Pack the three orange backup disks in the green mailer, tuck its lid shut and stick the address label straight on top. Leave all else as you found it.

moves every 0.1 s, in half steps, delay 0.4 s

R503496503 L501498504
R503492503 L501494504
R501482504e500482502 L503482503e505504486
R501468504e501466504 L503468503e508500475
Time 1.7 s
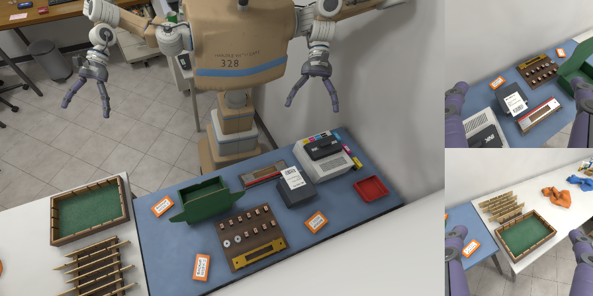C558 R395636368478550416403499526126t500426646i500574647e386612473 L574636373487551415401500515126t500575646i500426647e632583442

R502456501e503452503 L502458501e504486476
R502448501e502448501 L502450501e502478483
R501446504e502450501 L501446504e501474487
R501450504e502452501 L501450504e501472489
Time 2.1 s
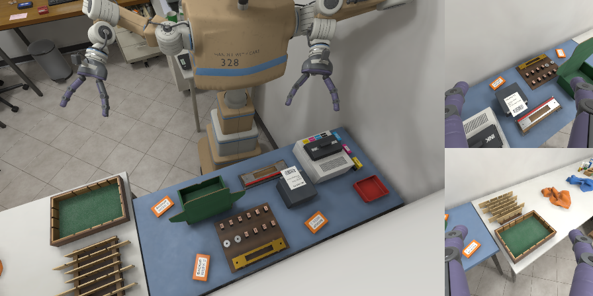C558 R395633369478550416403499525126t500426646i500574647e387608473 L574632373487551415401500515126t500575646i500426647e633583439

R503456503e500458500 L503458503e500470492
R503456503e500458500 L502458501e501466496
R503456503e500458500 L502458501e500462498
R501458504e500458500 L503458503e500462498
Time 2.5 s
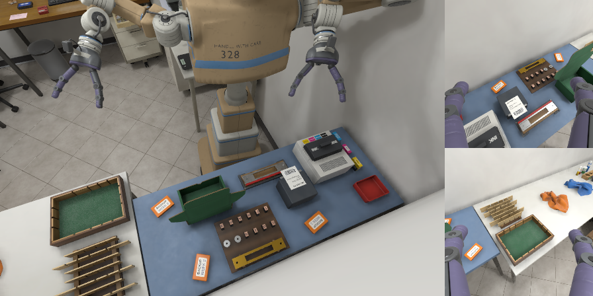C558 R395622368478550416403499526126t500426646i500574647e387597474 L574622373487551415401500515126t500575646i500426647e633578437

R501458504e500458500 L501460506e500462498
R502456501e500456500 L501458504e500460498
R502456501e500456500 L503458503e500460498
R501460504e500458502 L503462503e500460498
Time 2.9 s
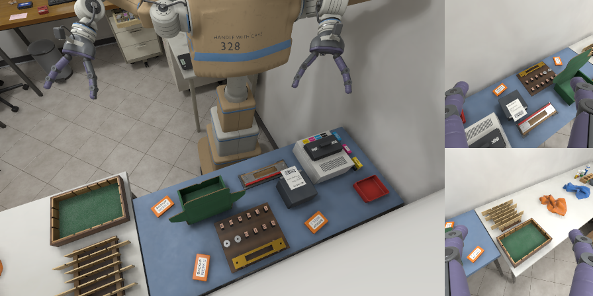C558 R395614369478550416403499525126t500426646i500574647e388588474 L574613372487551415401500515126t500575646i500426647e633570436

R501468504e499464502 L501470504e499464494
R503480503e500476500 L501482504e499478494
hold
hold
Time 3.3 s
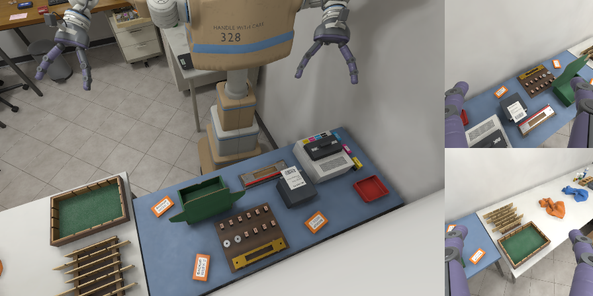C558 R395605368478550416403499525126t500426646i500574647e388579474 L574605373488551415401500515126t500575646i500426647e633561436

hold
hold
hold
B501499503
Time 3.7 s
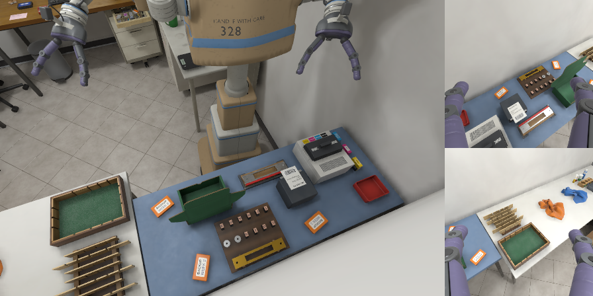C558 R395603368478550416403499525126t500426646i500574647e388576475 L574603373488551415401500515126t500575646i500426647e633558435

B502495512
B505490524
B508484537
B510480547
B512477556
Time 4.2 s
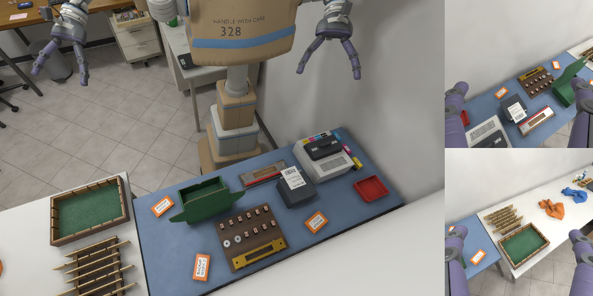C558 R396603367478550416403499525126t500426646i500574647e387576472 L575603373488551415401500514126t500575646i500426647e633558436

B514474564
B515471572
B516469575
B517468576
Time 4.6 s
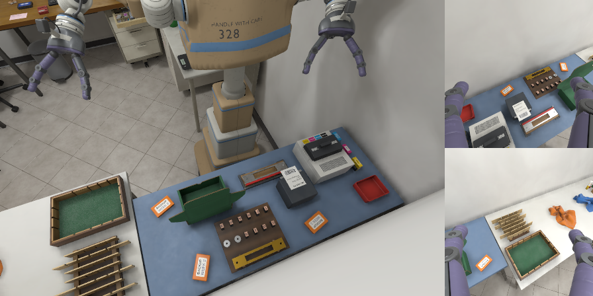C558 R403603348488550414401499513126t500426646i500574647e381576448 L580603375498551414400500502126t500575646i500426647e630558446

B518468579
B517469577
B516470572
B514473564
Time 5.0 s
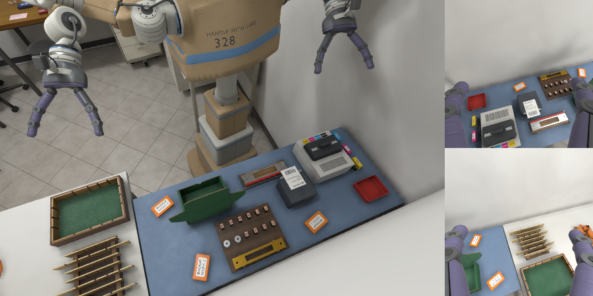C558 R421603316507550414400499492126t500426646i500574647e379576407 L588603380517551416402500481126t500575646i500426647e622558460

B513476559
B510480549
B508485537
B506489526
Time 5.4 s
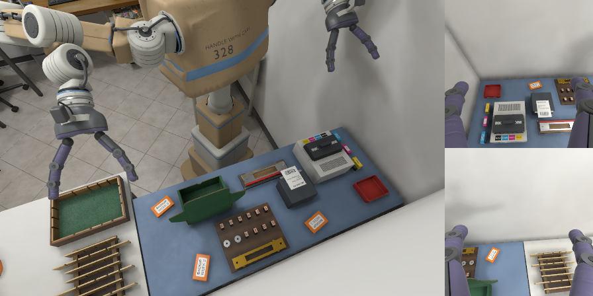C558 R444603289524550417404499472126t500426646i500574647e383576377 L595603385533551421408500462126t500575646i500426647e614558470

B503494514
hold
hold
hold
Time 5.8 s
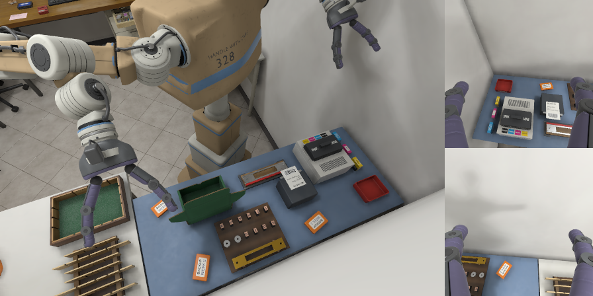C558 R466603272537550422410499457126t500426646i500574647e392575348 L600603391546551427415500447126t500575646i500426647e604558478

hold
hold
hold
hold
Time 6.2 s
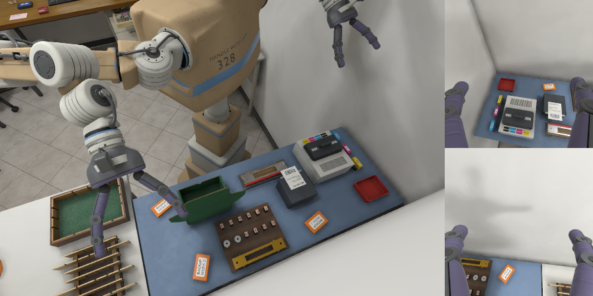C558 R468603272538550422410499455126t500426646i500574647e393576346 L600603393547551428416500446126t500575646i500426647e603558479

hold
R499496504506508492500t500505500i500494500
R501496504514520482500t500512500i500488500
R500496502524534471500
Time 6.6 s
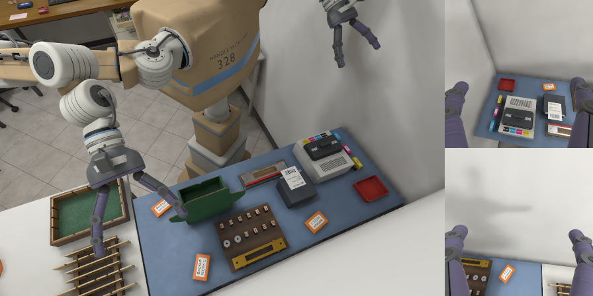C558 R469603271538550422410499455126t500426646i500574647e393576346 L600603392547551428416500446126t500575646i500426647e603558478

R500498502531546461500t500506501i500498501
R502498501537554451500t500509502i500485503
R500496502541556448500t500499500i500497500
R499496502541556448500t500499499i500499499
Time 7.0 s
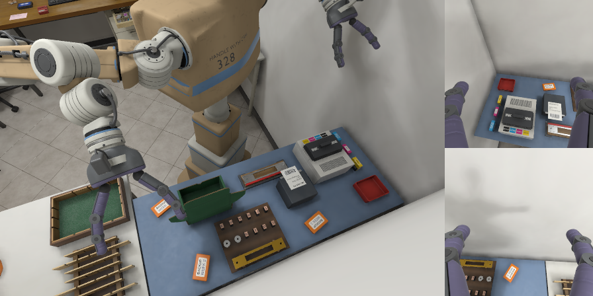C558 R468603271535552422407510465115t500434647i500565647e395571344 L600603392547551428416500446126t500575646i500426647e603558478

R499496502541558448500t500498499
R499498502541560448500t500510501i500488501
R500504502539560449500t500502499i500500499
R501520506536562454500t500507500i500489500e524480488
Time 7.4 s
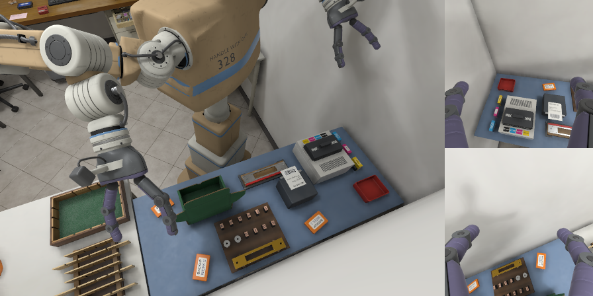C558 R468604271525563427412547510100t500440647i500556649e402561341 L600603392547551428416500446126t500575646i500426647e603558478

R502538510535568458500t500496498i500507498e532468490
R503558514532574463500e540470478
R504570517529578468500t500495499
R506576517528578470500t500498500
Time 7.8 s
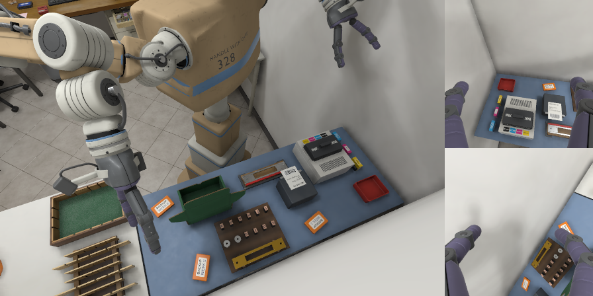C558 R468605271521575437451564559095t500443647i500554648e407556338 L600603392547551428416500446126t500575646i500426647e603558478

R506580517528578470500i500501500 L499498502
R504580517528578470500
R502578518529580468500
R502576518527578468500
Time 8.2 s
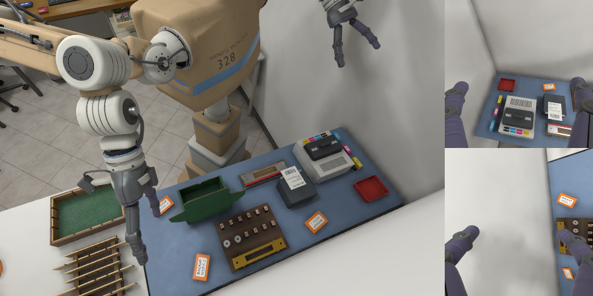C558 R469619273510584447508553584103t500440646i500559647e416551331 L600603392547551428416500446126t500575646i500426647e603558478

R502578516528578470500
R502578516528576472500
R502580518529578470500
R502578516528578470500
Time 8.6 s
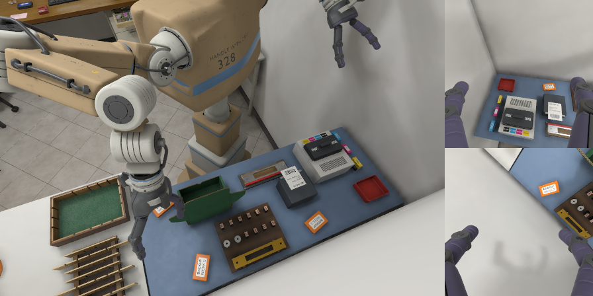C558 R470637277502592462565527571104t500440646i500560647e421557321 L600603392547551428416500446126t500575646i500426647e603558478

R503580514528578470500
R506582507528578470500
R508586498530580472500
R510588483529578474500
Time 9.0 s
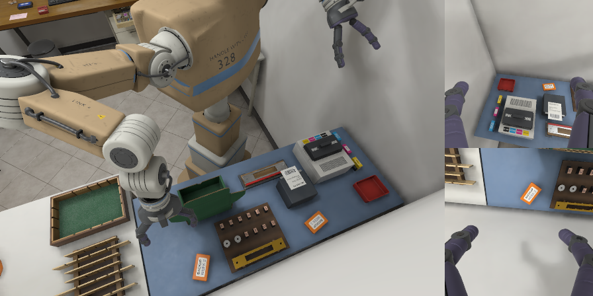C558 R471655280506598480597499525104t500440646i500560647e420570314 L600603392547551428416500446126t500575646i500426647e603558478

R513594472529578474500
R517596469529578476500
R516596467529576476500
R516598467530578474500
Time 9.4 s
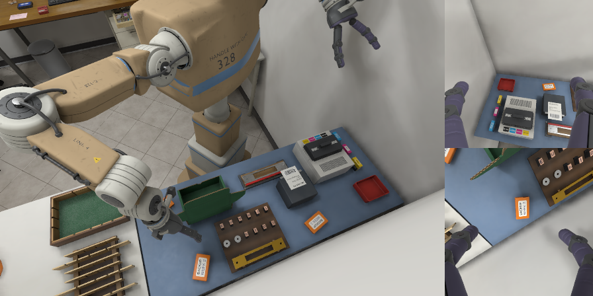C558 R473674280520598494591480464104t500440646i500560647e418584311 L600603392547551428416500446126t500575646i500426647e603558478

R514596467529578474500
R515590469527574477500
R514584474526568479500
R512562481519552485500
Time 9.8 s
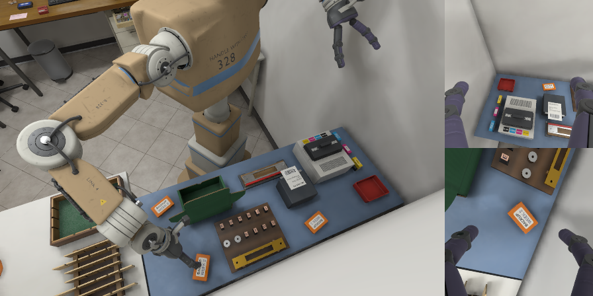C558 R477696273536593501551481416104t500440646i500560647e422602308 L600603392547551428416500446126t500575646i500426647e603558478

R505542488512536489500
R503516495503518495500
hold
hold
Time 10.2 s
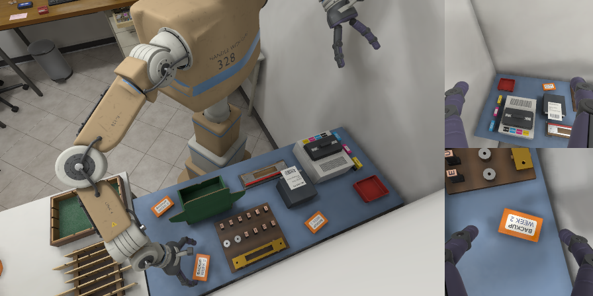C558 R480716266551586497499497400104t500440646i500560647e427620309 L600603392547551428416500446126t500575646i500426647e603558478

hold
hold
hold
R499494504
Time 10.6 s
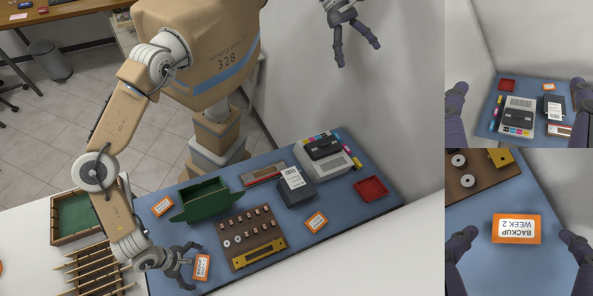C558 R481720265553585494487500401104t500440646i500560647e428623310 L600603392547551428416500446126t500575646i500426647e603558478

R499492504
R499492504
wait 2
R501506504t500502500i500498500
R505518505t500504501i500495501
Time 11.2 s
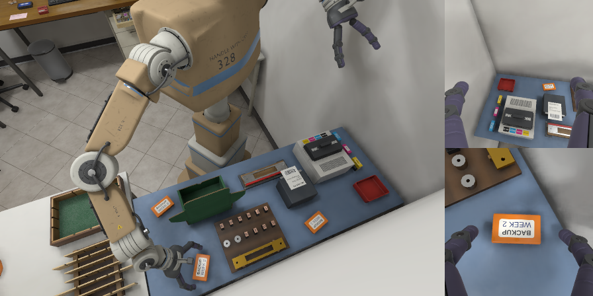C558 R481719265553585493488500401104t500440646i500560647e428622310 L600603392547551428416500446126t500575646i500426647e603558478

R510528506t500501500i500499500
R510534508t500504501i500495501
R508534506t500499500i500501500
R505526505
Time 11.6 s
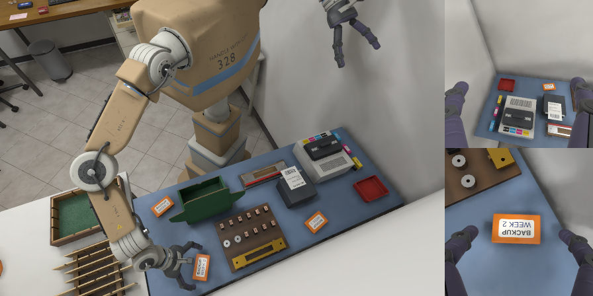C558 R481721265553585493488500401102t500440646i500559647e429624310 L600603392547551428416500446126t500575646i500426647e603558478

R503518503
R501510504
R501502504
hold
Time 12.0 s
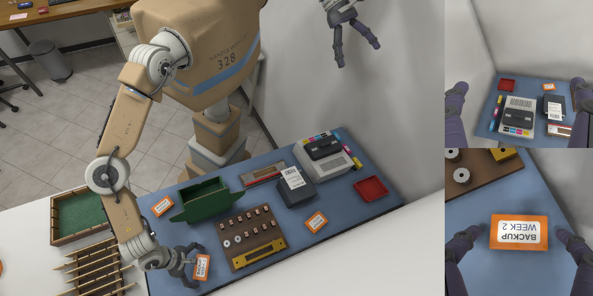C558 R483728265553585494488500401097t500443647i500556647e435631311 L600603392547551428416500446126t500575646i500426647e603558478

hold
R499496502t500506500i500495500
Rt500512500i500489500
hold
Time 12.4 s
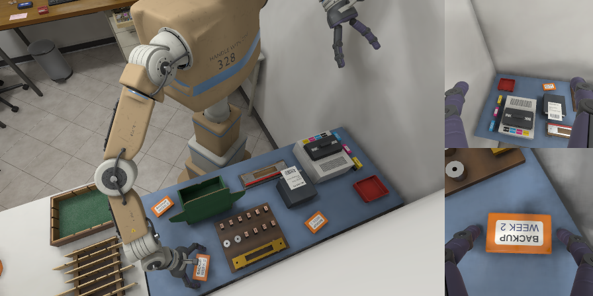C558 R484731265553585493488500401100t500441646i500558647e436632311 L600603392547551428416500446126t500575646i500426647e603558478

Rt500508500i500491500
Rt500497500i500500499
Rt500498500i500492500
Rt500504500i500484499
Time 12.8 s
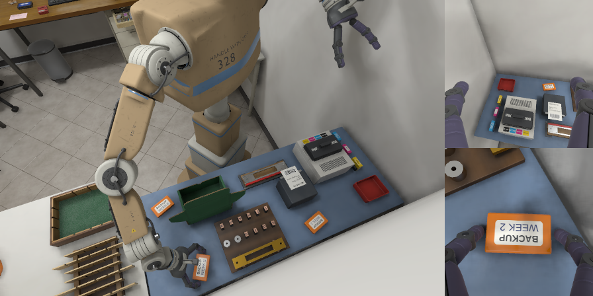C558 R484731265553585493488500401083t500451646i500550647e437632311 L600603392547551428416500446126t500575646i500426647e603558478

Rt500510500i500479499
Rt500512500i500483499
Rt500518499i500479498
hold
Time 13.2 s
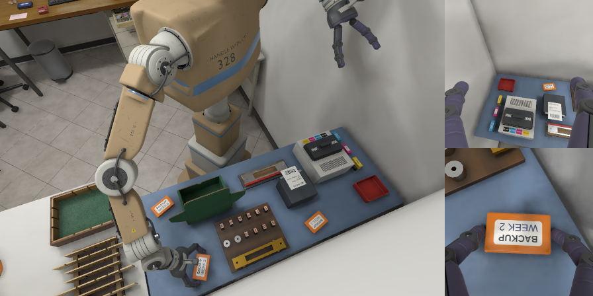C558 R484731265553585493488500401082t500448646i500546647e437632311 L600603392547551428416500446126t500575646i500426647e603558478

hold
R495486505i500478497
R490474509
R469460516498498500500
R446452522499496502500
R419452531497494505500
R402458537496492507500
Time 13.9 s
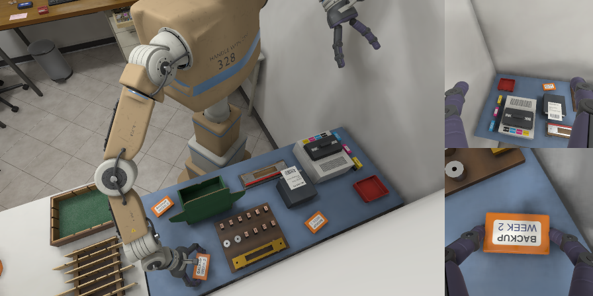C558 R483730265553585493488500401079t500450646i500545647e433630311 L600603392547551428416500446126t500575646i500426647e603558478

R393460542496492507500
R395464543496492507500
R404464553496494507500
R424464565498500507500
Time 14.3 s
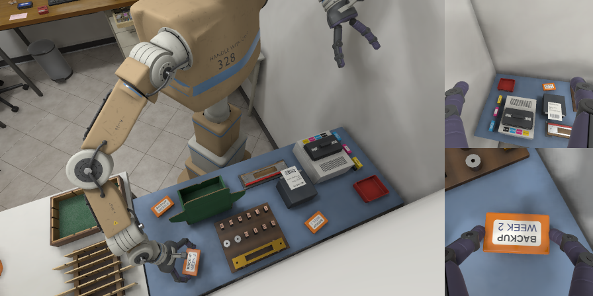C558 R469721270550586493491497400079t500450646i500545647e419615312 L600603392547551428416500446126t500575646i500426647e603558478

R453464584497508505500e523442486 Le500500500
R481464598497518503500
R499464610495524503500
R507466618497526503500
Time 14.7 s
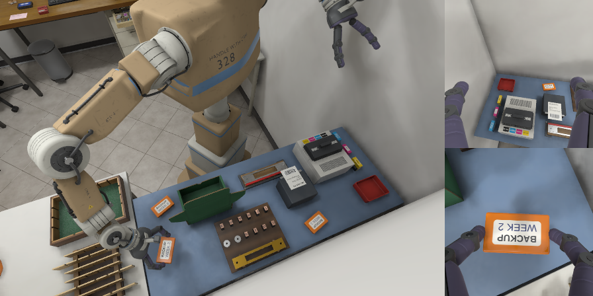C558 R449714280545589493495494400079t500450646i500545647e421596308 L600603392547551428416500446126t500575646i500426647e603558478

R515468618496528501500
R526472609498530499500
R545482590499538496500
R568494565500544492500
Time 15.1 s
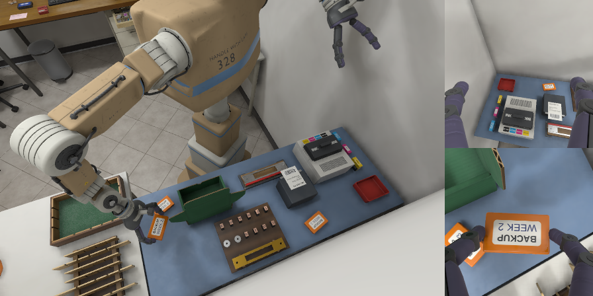C558 R446707301540590484482490402079t500450646i500545647e424588307 L600603392547551428416500446126t500575646i500426647e603558479

R595508540501550487500
R609516522500554484500
R611518513500554484500
R600516512500548485500
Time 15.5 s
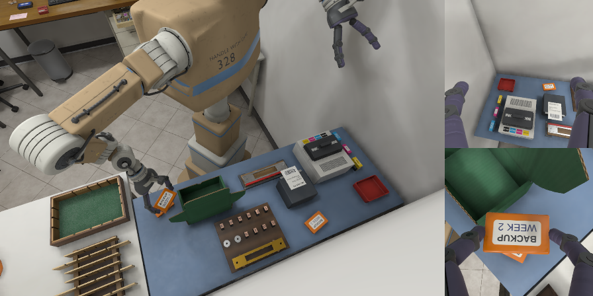C558 R453702321535589472457489410079t500450646i500545647e417599311 L600603392547551428416500446126t500575646i500426647e603558478

R578512513501538489500e513656623
R552508511500526492500e520618619
R524504506499514496500e515566577
Re506524533
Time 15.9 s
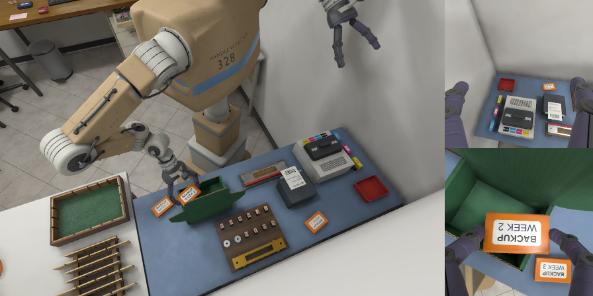C558 R476706325531586459425496434079t500450646i500545647e411632328 L600603392547551428416500446126t500575646i500426647e603558478

hold
hold
hold
hold
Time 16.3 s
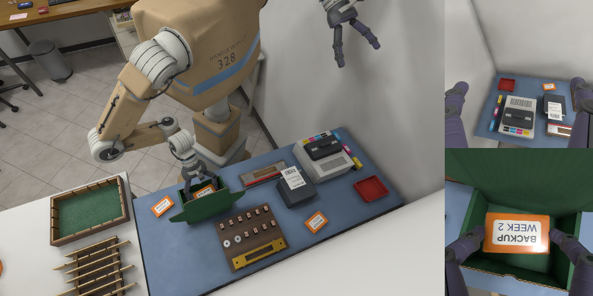C558 R486708326528585455415500447079t500450646i500545647e414648345 L600603392547551428416500446126t500575646i500426647e603558478

R499498502
R498500500
hold
R499498502
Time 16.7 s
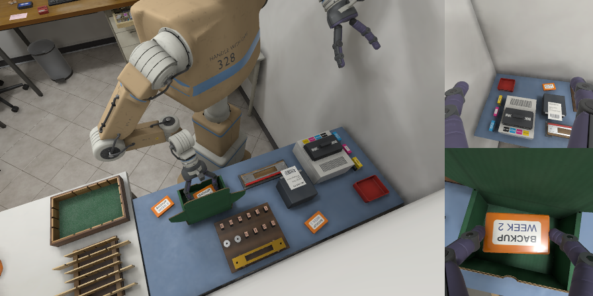C558 R486708326528585455415500447079t500450646i500545647e414648345 L600603392547551428416500446126t500575646i500426647e603558478

hold
hold
R499510502
R500526500e495490497
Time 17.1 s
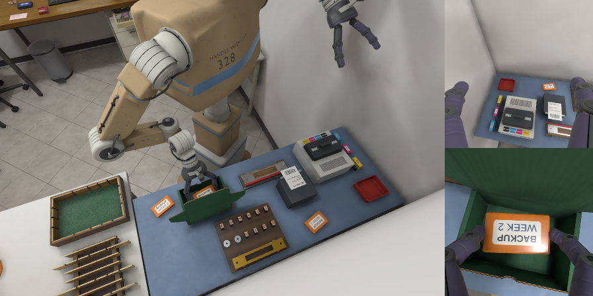C558 R486708326528585455415500447079t500450646i500545647e414647344 L600603392547551428416500446126t500575646i500426647e603558478

R500542498e496488493
R496554501500502500500e504492483
R498558500
R498556500
R499544502
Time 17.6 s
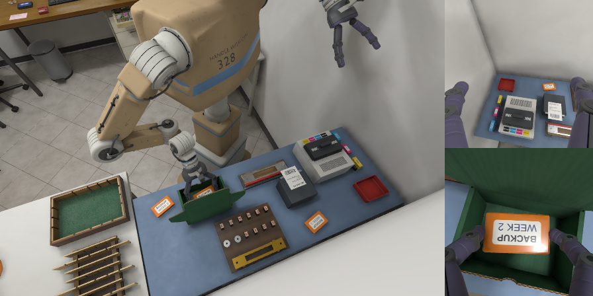C558 R486713325528585455415500447079t500450646i500545647e413646343 L600603392547551428416500446126t500575646i500426647e603558478

R499534502
R499522502
R499510502t500512500i500483499
R499502502t500504500i500494500
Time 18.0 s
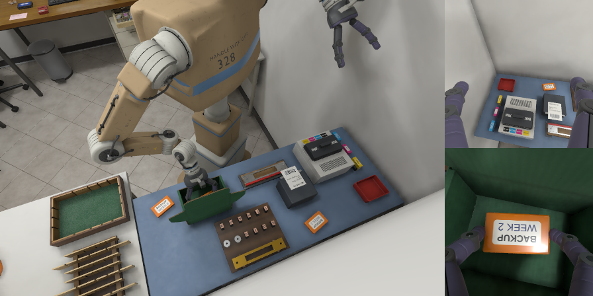C558 R485726325527584454415499448079t500450646i500545647e415647342 L600603392547551428416500446126t500575646i500426647e603558478

R500498502t500499500i500501500
Rt500497500i500503500
Rt500495500i500505500
Rt500495500i500507500
